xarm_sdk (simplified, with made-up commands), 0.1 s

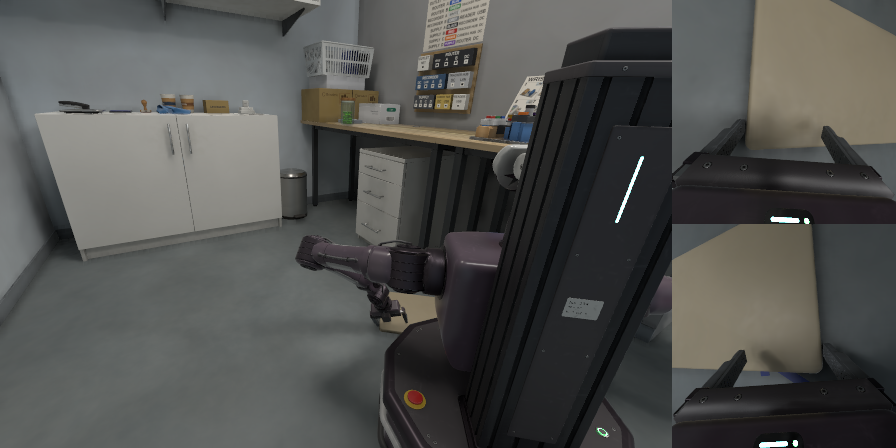R 456 -243 37, 39 30 -87, 2 -95 -32, 110. L 457 222 37, 38 -31 -87, -2 -95 33, 110. Base. Camera -578 289 868, 92 16 -37, 18 -98 2
right.set_servo_cartesian([456.4, -243.5, 37.0, -159.9, -22.1, -6.5])
right.set_gripper_position(850)
left.set_servo_cartesian([456.8, 221.6, 37.0, 159.5, -21.7, 6.4])
left.set_gripper_position(850)
base.move(0.0, 0.0, 0.0)

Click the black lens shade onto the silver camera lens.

right.set_servo_cartesian([456.6, -240.6, 41.7, -159.2, -22.1, -6.6])
right.set_gripper_position(849)
left.set_servo_cartesian([456.6, 218.7, 40.8, 158.8, -21.6, 6.5])
